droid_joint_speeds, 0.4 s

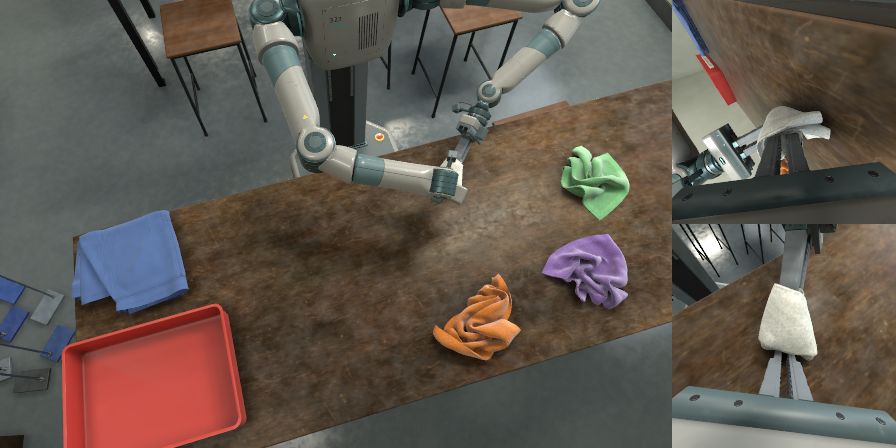R joints 81 1 -87 64 -75 81 -74, 602 150 19, -30 30 -91, 71 71 0, 10. L joints 97 66 -132 133 164 24 165, 555 192 47, 63 -62 -47, -7 55 -83, 10. Torso joints 717. Base. Camera 1141 -300 1238, -40 7 -91, 27 96 -4

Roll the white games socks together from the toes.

[0.00, 0.00, 0.00, 0.00, 0.00, 0.00, 0.00, 0.92, 0.07, 0.08, -0.06, 0.05, 0.04, -0.04, -0.06, 0.92, 0.000, 0.000, 0.000, 0.000]
